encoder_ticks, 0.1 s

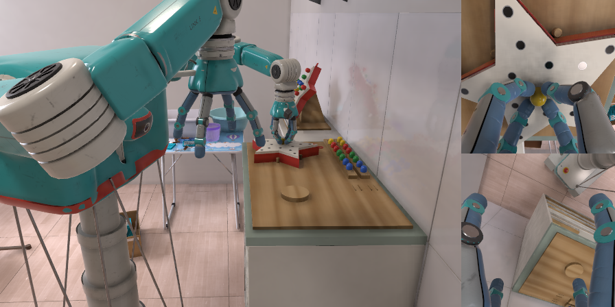R joints 87 46 -47 106 103 -113 -7, 393 -145 247, 0 0 -100, 1 100 0, 126, tips 0 -73 123, 72 0 123, 0 72 123, -72 0 123. L joints 58 86 -60 113 -88 82 -77, 399 406 62, 0 0 -100, -45 -89 0, 16, tips 0 14 123, 14 0 123, 0 -15 123, -15 0 123. Torso joints 486. Base. Camera 603 -685 436, -31 88 -36, 95 32 -2
3038,2569,1513,3259,3220,759,1963,126,0,-73,123,72,0,123,0,72,123,-72,0,123,2704,3030,1361,3333,1048,2976,1175,16,0,14,123,14,0,123,0,-15,123,-15,0,123,486,0,0,2048

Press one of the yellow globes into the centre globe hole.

3038,2570,1513,3260,3220,759,1964,126,0,-73,123,72,0,123,0,72,123,-72,0,123,2716,3036,1360,3332,1059,2983,1171,21,0,16,122,18,0,122,0,-17,123,-18,0,122,486,0,0,2048
